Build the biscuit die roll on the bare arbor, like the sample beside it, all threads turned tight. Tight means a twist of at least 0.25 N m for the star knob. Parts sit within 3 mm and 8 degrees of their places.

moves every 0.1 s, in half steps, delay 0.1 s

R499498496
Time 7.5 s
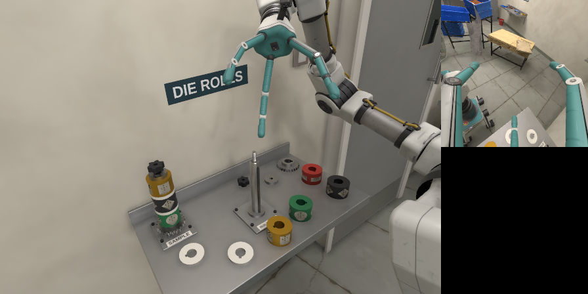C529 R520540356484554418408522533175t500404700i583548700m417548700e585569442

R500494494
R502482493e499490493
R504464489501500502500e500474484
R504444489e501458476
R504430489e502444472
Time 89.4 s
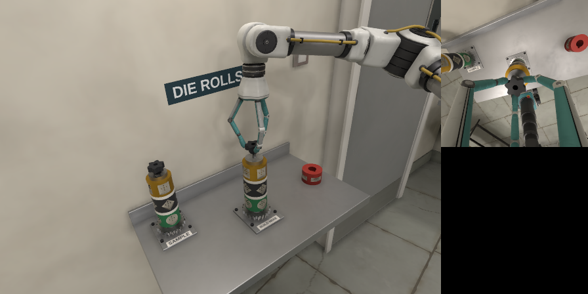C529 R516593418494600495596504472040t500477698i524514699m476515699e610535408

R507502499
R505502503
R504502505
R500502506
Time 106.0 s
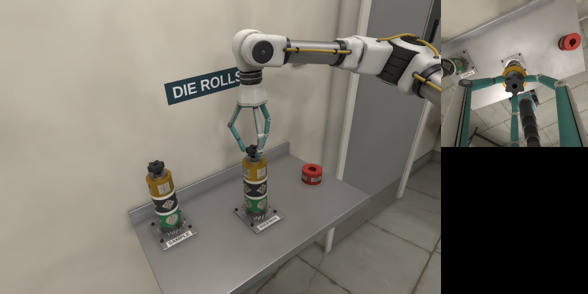C529 R517597418500600500594500466048t500470699i527515699m473516699e607539409

R499498496500506500500t500499500i497498500m504498500
R499498496500530500500t500499500i501500500m499500500
R499498496500562500500t500513497i486492496m514492496
R499498496501598502500t500526492i470483489m529483489e506488498
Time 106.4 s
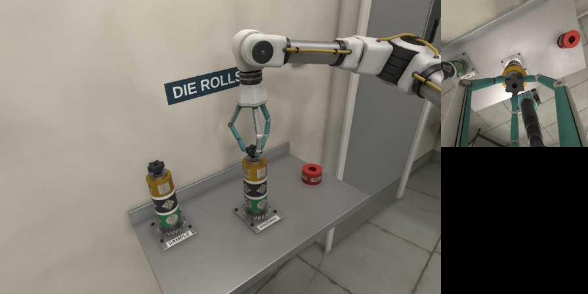C529 R517597418500600500591499459046t500470700i526514699m476514699e607539409

R500498497501624502500t500535488i458477482m540476482
R502496496500640500500t500532488m538476482e506478495
R502496496500646500500
R502496496500650500500e505476493
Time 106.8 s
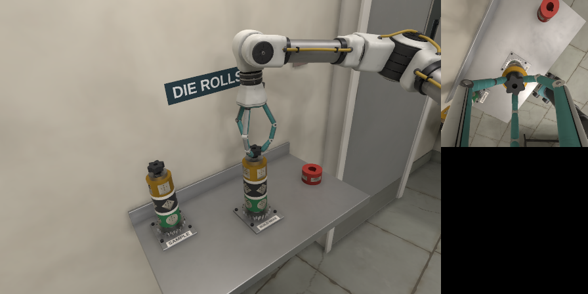C529 R517597418500600500548500412040t500473698i524513699m479513699e608537409

R502496496500650500500i459479482
R500496494500652500500e504474492
R500496494500650500500
R500496494500650500500e502472490
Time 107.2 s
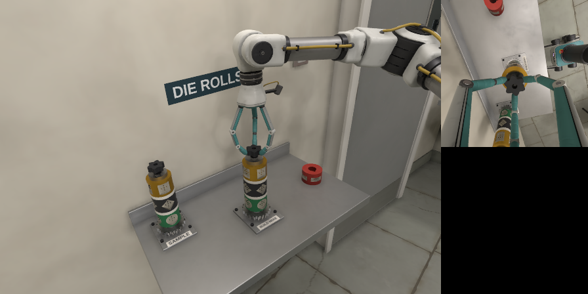C529 R517597418500600500469500405040t500474698i524513699m478513699e608533408

R500496494500650500500
R500496494500652500500e501470489
R499496493500652500500
R499496493500652500500
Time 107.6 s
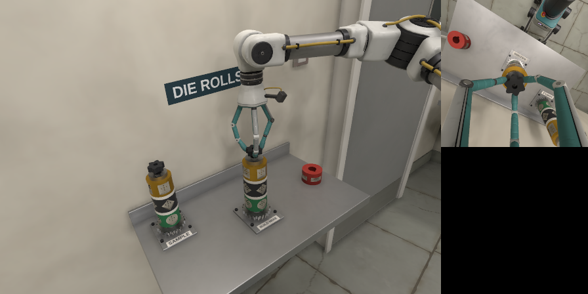C529 R517597419499600500409499458040t500474698i523514699m478513699e608529406

R499496493500650500500e497470487
R499496493499650498500
R498496491499650498500e493464482
R496496493499650498500e493466482
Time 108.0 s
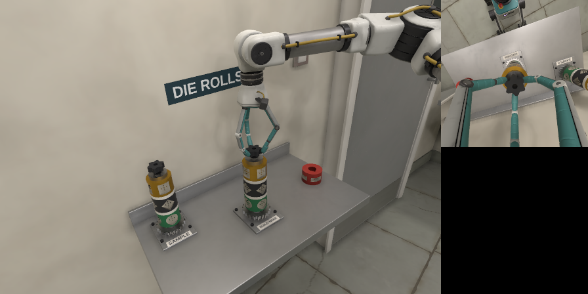C529 R517597419500600500407500537040t500474698i523514699m478514699e608524404

R498496494500650500500e493464482
R498496494500650500500
R498496494500652500500e492464481
R498496494500652500500
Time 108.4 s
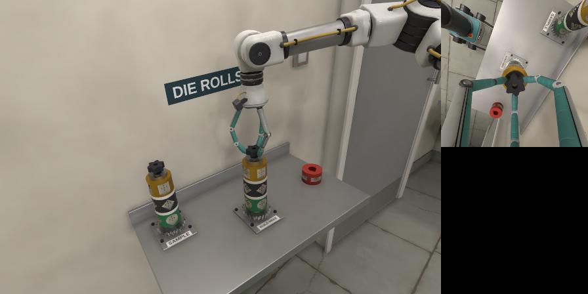C529 R517597418500600500463500593040t500474698i523514699m478514699e607518401

R496496495500652500500t500530490i460476482m539477482e488462476
R496496495500650500500
R496496495500648500500e485462473
R497496497500636500500
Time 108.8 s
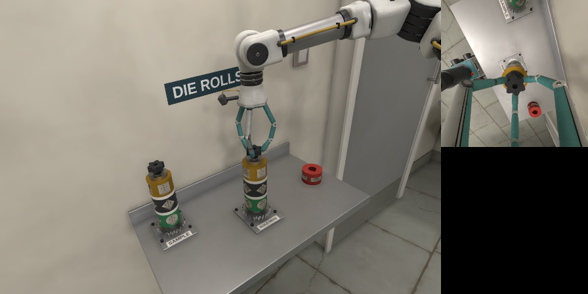C529 R517597418500600500543500590040t500474698i524514699m479514699e606512398

R497496497500618500500
R497496497500580500500
Ri460478482m538476482
hold
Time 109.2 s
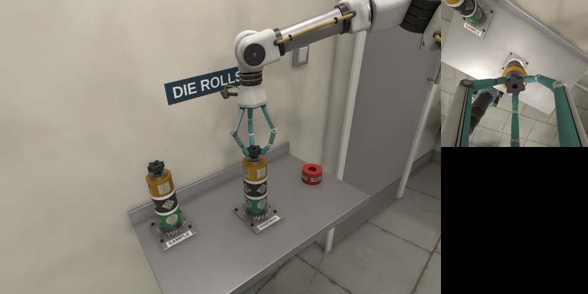C529 R517597418501600500587499550040t500474698i524513699m479514699e604507394

hold
Ri459478481
hold
Rt500515496i478488493m520487493
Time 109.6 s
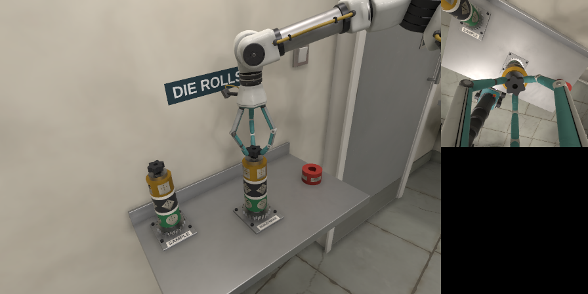C529 R517597418501600500588499547040t500474698i524514699m478514699e603506393

Rt500499500i500499500m501500500
R500496497500482500500i501500500m499501500e504506505
R500496497500454500500t500499500i501501500m499501500
R500498497500418500500t500499500i501500500m499501500e513524518
R499498496498388501500t500498500i502500500m499501500
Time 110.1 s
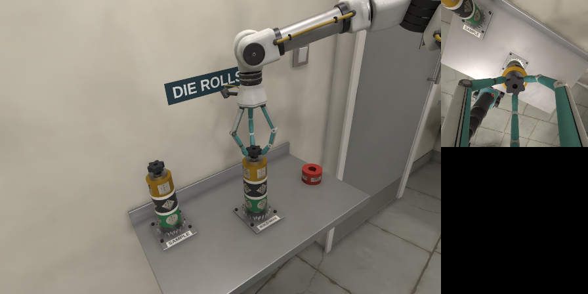C529 R517597418501600500584499554045t500472698i526515699m476515699e604507394

R500498497500366500500t500494500i505501500m495503500e515542530
R500498497500356500500t500494501i504502500
R500498497500352500500t500496501m496501500e512542527
R500498497500350500500i500501500
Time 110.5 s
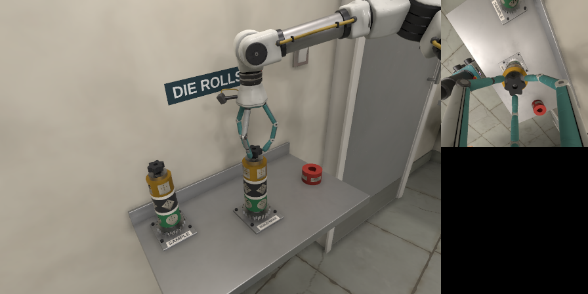C529 R517597418500600500534500594055t500467699i530517699m471518699e606512398

R499498496500350500500e508538522
R499498496500350500500
R499498496500350500500
R500498497500350500500e504540520
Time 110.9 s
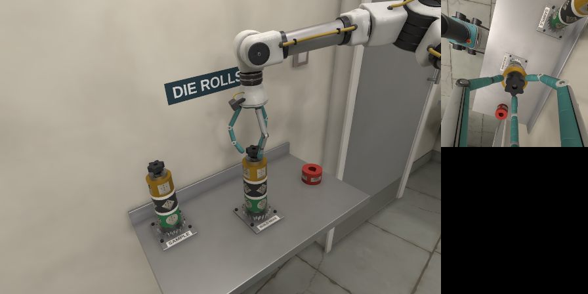C529 R517597418500600500455500589057t500465699i530518699m470517699e607518401

R500498497500350500500
R500498497500350500500e503534516
R500496497500348500500
R500498497500348500500e502534514
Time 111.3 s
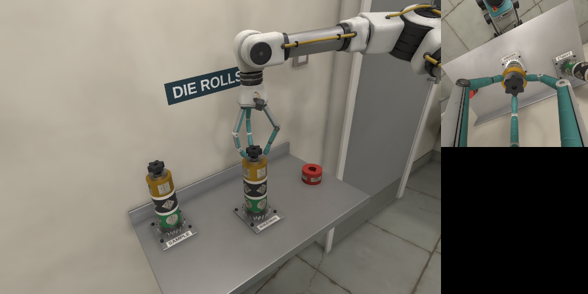C529 R517597418500600500404500529057t500465699i530518699m470517699e608524404

R499498496500348500500
R499498498502350499500e499530511
R499498496500350500500
R499498498500350500500e498528510
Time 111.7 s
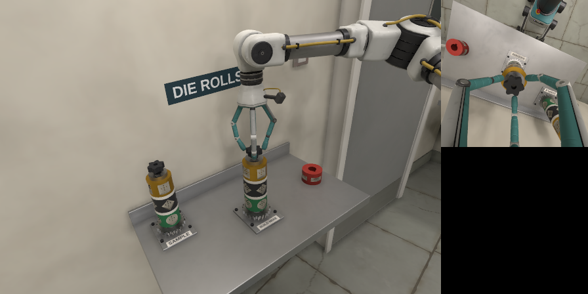C529 R517597418500600500414500449057t500465699i530518699m470517699e608529406

R499498496500350500500
R500498497501350502500e499524508
R499498496501350502500
R500498497500350500500
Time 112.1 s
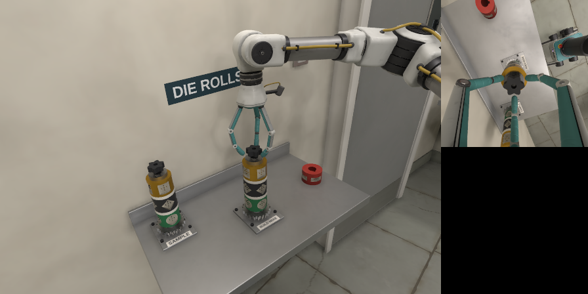C529 R517597418500600499478499402057t500465699i530518699m470517699e608533408

R500498497500348500500e494526508
R499498498500348500500
R500496497501356502500
R499496496501372502500e500520506
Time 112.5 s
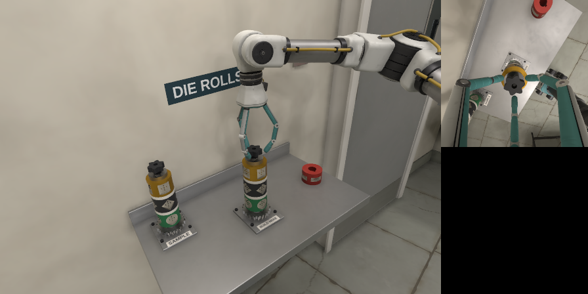C529 R517597418500600499556499417057t500465699i530518699m470517699e607537409

R500498497500402500500
R499498496502440499500
hold
hold
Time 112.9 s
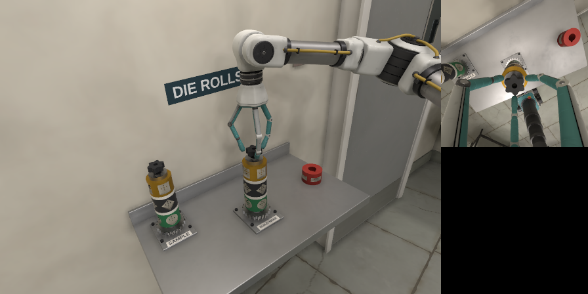C529 R517597418500600500593500463057t500465699i530518699m470517699e607540410

hold
hold
Rt500502500i498499500m502499500
R499498498500502500500t500505500i496498500m504498500
Ri496498500
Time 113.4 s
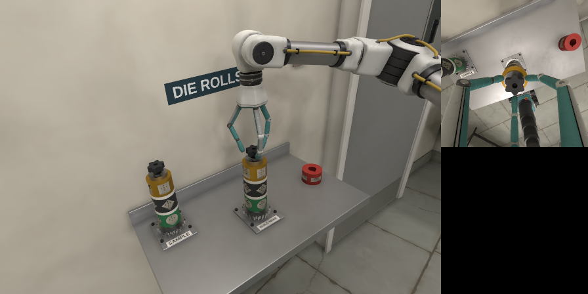C529 R517597418500600500594500467055t500466699i529517699m471517699e607540410

Rt500505500i496498500m504498500
Rt500505500i496498500m504498500
R500498497500504500500t500500501i496497500m504498500
R500498497500530500500t500499500i501500500m504498500
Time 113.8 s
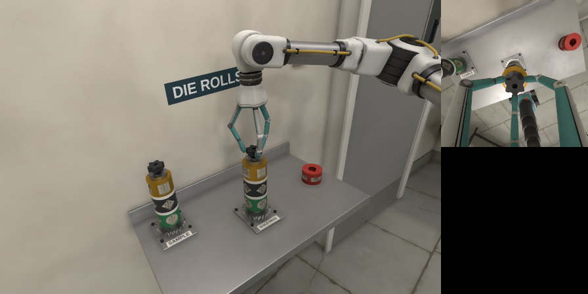C529 R517597418500600500594500466045t500471700i526516699m475515699e607540410

R500498497500562500500t500508498i492495498m508495498
R499498496500598500500t500522493i476487492m522486492e507488496
R499498496500624500500t500532489i462478484m536477484
R500496497500640500500t500533488i459477482m539475481e508476494
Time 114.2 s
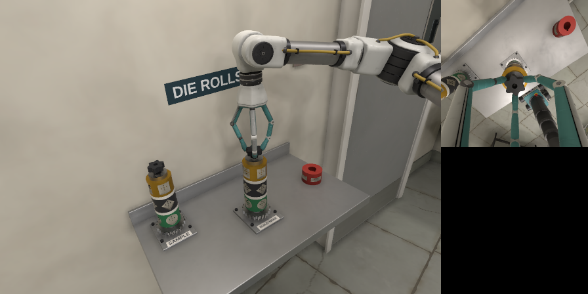C529 R517597418500600500578500437041t500473699i524514699m478514699e607539409

R502496496500646500500
R500496494500650500500m538476482
R500496494502650499500i460478482e504474492
R500496494502650499500
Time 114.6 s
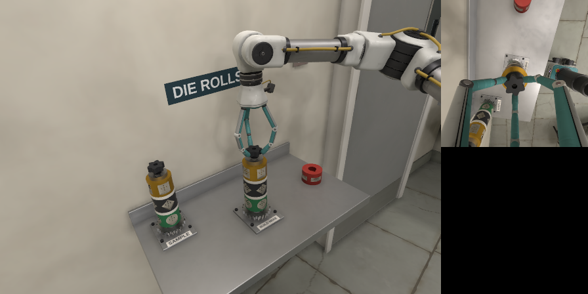C529 R517597418500600499510500400040t500473698i523513699m479514699e608536409

R500496494500650500500
R500496494500650500500e504476492
R500496494500650500500
R500496494500650500500e504470489
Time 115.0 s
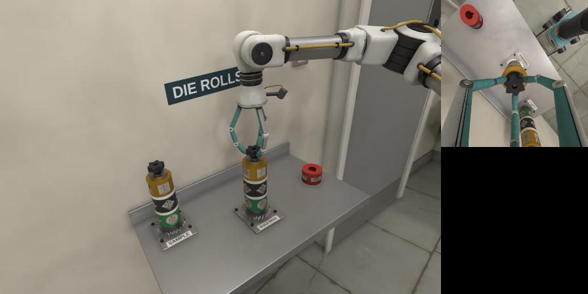C529 R517597419500600500434500425040t500474698i523514699m478514699e608532407

R499496493500652500500
R499496493500652500500
R499496493500650500500e498472488
R499496493500650500500
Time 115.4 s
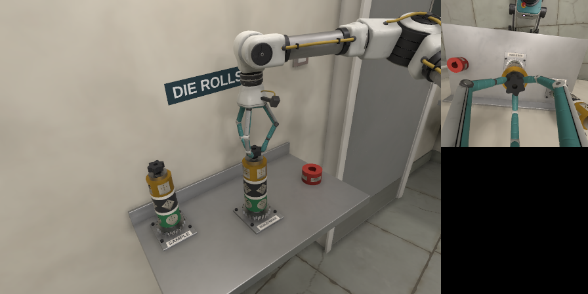C529 R517597419500600500400500497040t500474698i523514699m478514699e608527406

R499496493500650500500e494464484
R499496493500650500500
R498496494500650500500
R498496494500650500500e493466482
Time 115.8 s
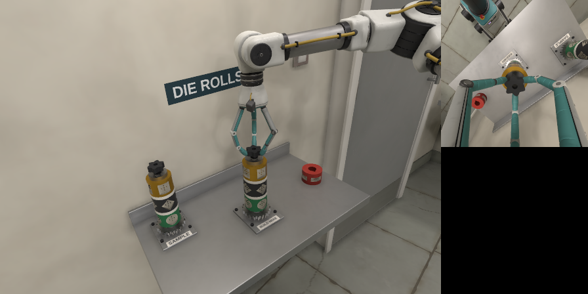C529 R517597419500600500429500570040t500474698i523514699m478514699e608522403

R498496494500650500500
R498496494500652500500e489460478
R498496494500652500500
R496496495500652500500e486462475
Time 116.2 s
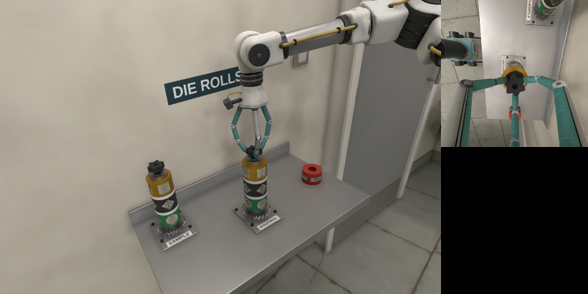C529 R517598418500600500503500600040t500474698i523514699m479515699e607516400

R496496495500648500500t500530490i460477482m538474481
R497496497500636500500e486464475
R499496496500616500500
R499496496500580500500
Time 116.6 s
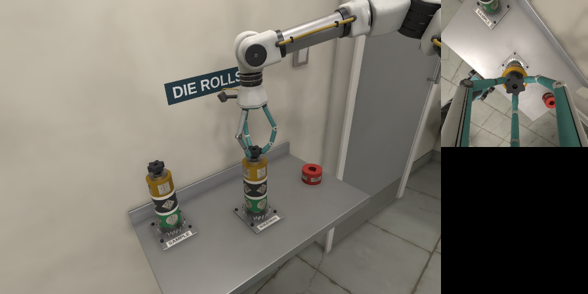C529 R517598418500600500573500569040t500474698i523514699m478514699e605510396

hold
hold
hold
hold
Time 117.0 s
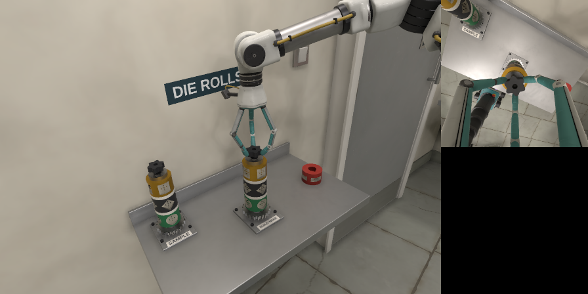C529 R517598418501600500588500547040t500474698i523514699m479514699e604507394

hold
Rt500516496i479488493m520487493
R499496496500494500500t500499500i500500501m500500501
R499496496500468500500i501500500m499500500
R499496496500436500500t500499500i501500500m499500500e509522516
R500498497500402500500t500499500i501500499m499501499
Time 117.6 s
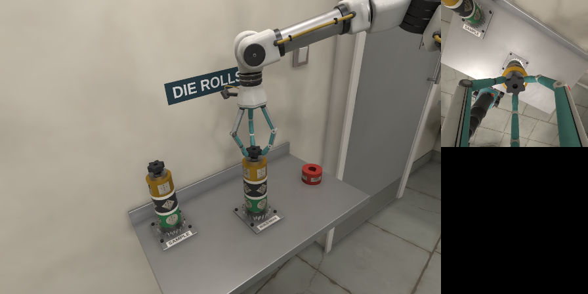C529 R517597418501600500584500554045t500472699i525516700m476515700e604507394

R500498497500376500500t500497500i501500500m499501500e514538525
R500498497500360500500t500494500i504501500m495503500
R499498498500352500500i504501500m494502500e512542527
R499498498500350500500t500497501m495501500
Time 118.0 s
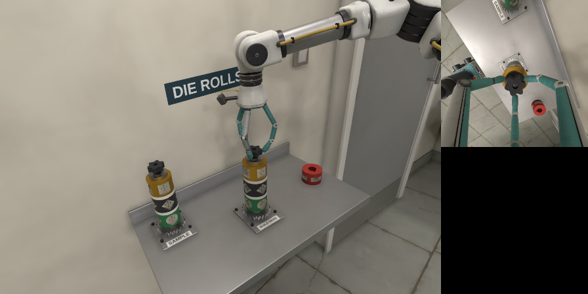C529 R517597418500600500534500594052t500467699i528517699m473517699e606512398

R500498497500350500500t500499501i501500500m498500500e509540523
R500498497500350500500
R500498497500350500500e508542522
R500496497500350500500
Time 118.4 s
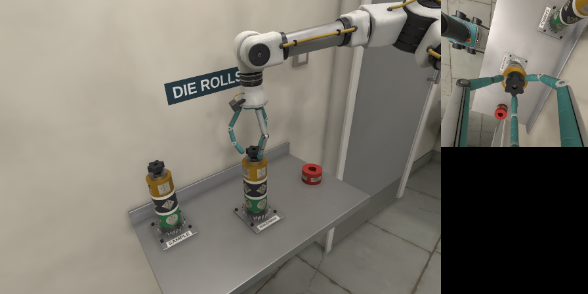C529 R517597418500600500454500589057t500465700i530517699m470518699e607518401

R500498497500350500500e501534517
R500498497500350500500
R499498498500350500500
R499498496500350500500e502534514
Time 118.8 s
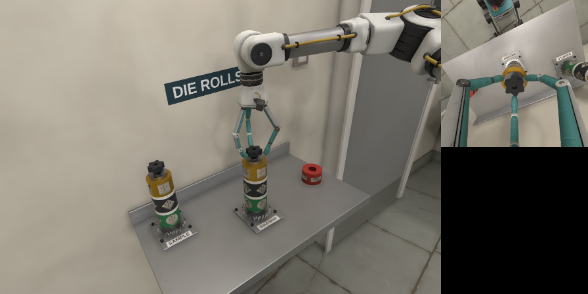C529 R517597418500600500407500537057t500465700i530517699m470518699e608524404

R499498496502350499500
R499498496502348499500
R499498496500348500500e499530511
R499498498500350500500
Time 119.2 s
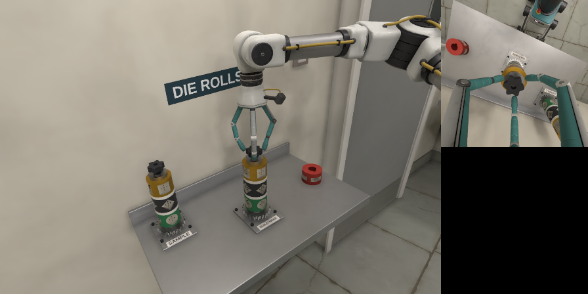C529 R517597418500600500414500449057t500465700i530517699m470517699e608529406

R500498497500350500500
R500496497500350500500e498530510
R500498497500350500500
R500498497500350500500e498524507
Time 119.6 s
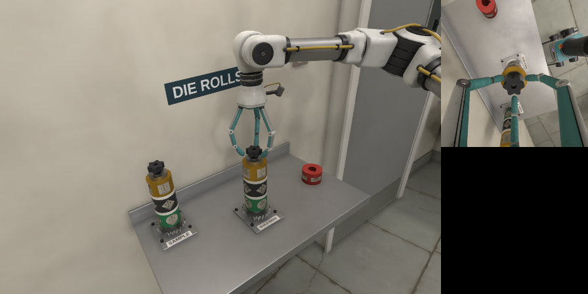C529 R517597418500600500479500402057t500465700i530517699m470518699e608534408

R499498496500350500500
R497496497501348502500e500520506
R497496497501350502500
R500498497501364502500
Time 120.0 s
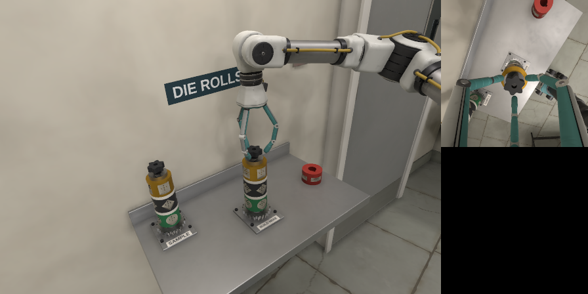C529 R517597418500600499557500418057t500465700i530517699m470517699e607537409

R500498497500384500500
R500500497502420499500
hold
hold
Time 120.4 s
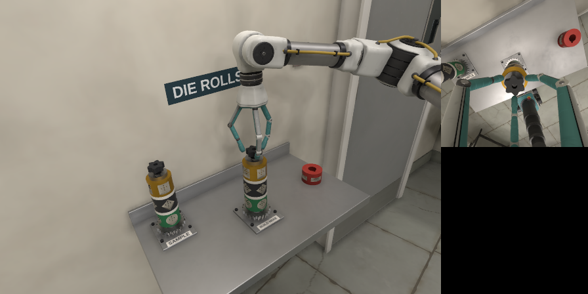C529 R517597418500600500593500464057t500465700i530517699m470517699e607541410

hold
hold
hold
Rt500505500i496498500m504498500
R500496497500502500500
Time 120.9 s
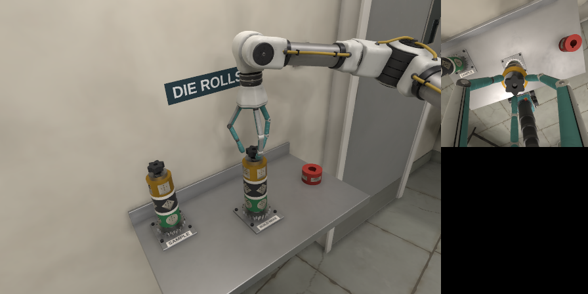C529 R517597418500600500595500468057t500466700i530517699m470517699e607541410

Rt500505500i496498500m504498500
Rt500505500i496498500m504498500
Rt500501500i496497500m504498500
R500498497500506500500i500499500m504498500
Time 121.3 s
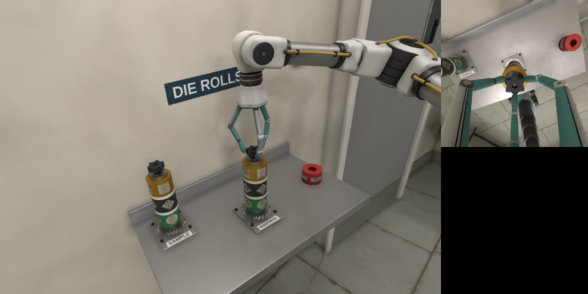C529 R517597418500600500595500468046t500471700i526515700m475515699e607541410

R499498496500532500500i501500500m504497500e503490497
R499498496500564500500t500514497i485492496m513492496
R500498497500600500500t500527492i469483489m528483489
R499498498500628500500t500536487i458476481m538476481e502482496
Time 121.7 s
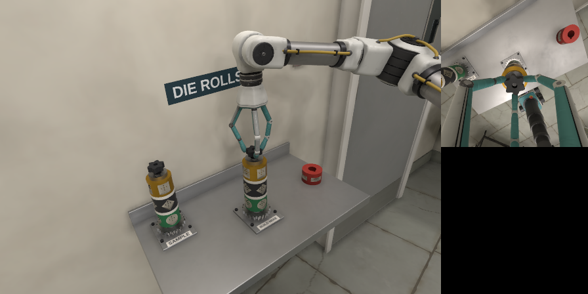C529 R517597418500600500587500450042t500472700i525514699m478514699e607540410

R500498497500644500500t500534487
R502496496500652500500e505474493
R502496496500654500500
R502496496500654500500m537476482
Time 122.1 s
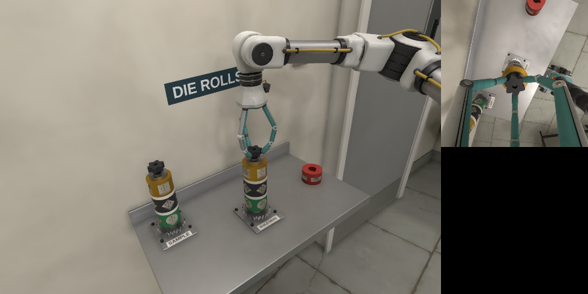C529 R517598418500600500538500407040t500474699i524514699m479513699e608537409

R500496494500656500500e502476493
R500496494500656500500
R502496493500656500500e502470490
R502496493500654500500
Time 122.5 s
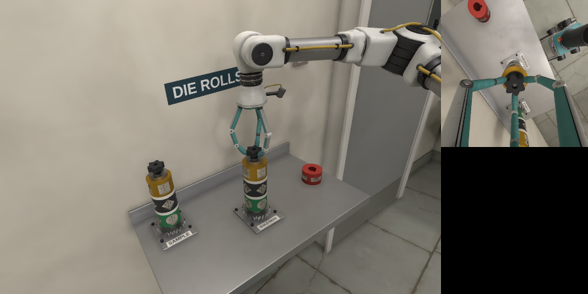C529 R517598419500600500447499415040t500474698i523514699m478513699e608533408

R501496492502654499500t500532489i461476482m538476482
R499496493500654500500e497472490
R499496493499656498500
R499496493500656500500e497468487
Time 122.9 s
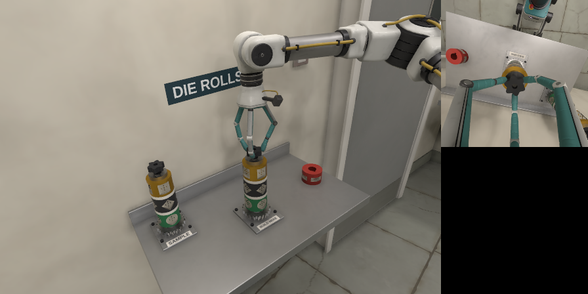C529 R517598419500600500401500483040t500474698i523514699m478513699e608529406

R499496493500656500500
R498496491500654500500e494464484
R498496491500654500500e493464482
R496496493500656500500i461474482m538475482e492462481
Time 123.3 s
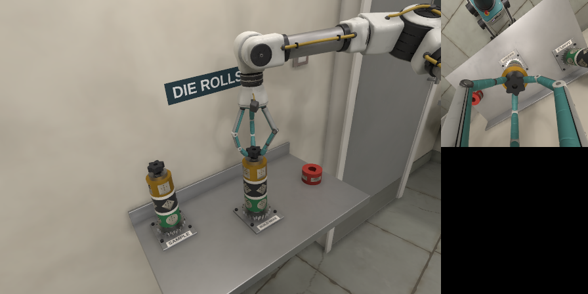C529 R517598419500600500422500562040t500474698i523514699m478514699e608523404

R496496493500656500500e492464481
R498496494500654500500e492466481
R498496494500648500500
R498496494500640500500e492468481
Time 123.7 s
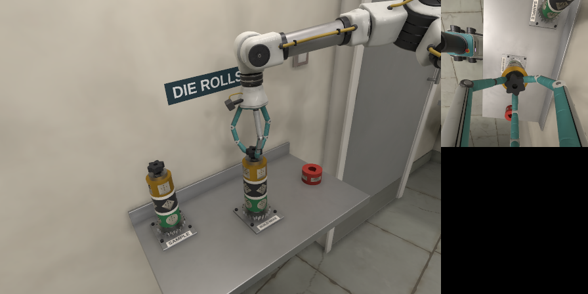C529 R517598418500600500494500600040t500474698i524514699m479514699e607517401

R496496495500626500500m537474482
R496496495500614500500
R496496495500600500500e490474482
R496496495501588502500i459477482m535472482
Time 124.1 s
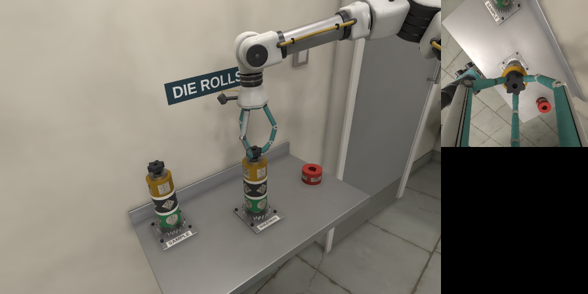C529 R517598418501600500558500581040t500474698i525512699m480515699e605512398

R496496495501574502500
R496496498501560502500i457480481m532470482
R496496498500540500500
hold
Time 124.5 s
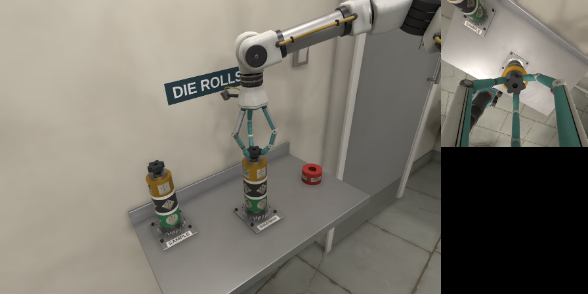C529 R517598418500600500585500553040t500474698i526511699m481515698e604508395

Ri456481481m531468482
hold
hold
Rt500524493i466486488m524475488
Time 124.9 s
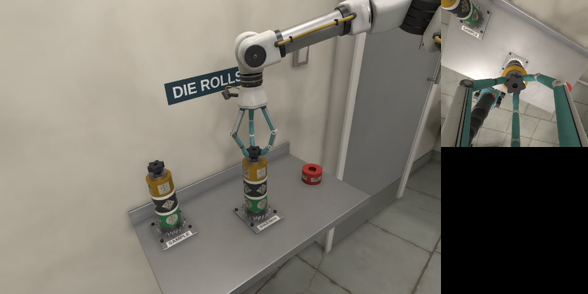C529 R517598418501600500588499548040t500474698i526511699m481515699e604508395

R496492498500500500500t500508498i488495497m508491497
R496476498t500499500i501500500m499500500
R497456497501500502500t500499500i501500500m499500500
R502426493504496505500t500498500i501501500m499500500e521476485
R510408487508488509500t500498500i502501500m500500499e537466479
R520412478513478512500t500493500i505504500m492503500
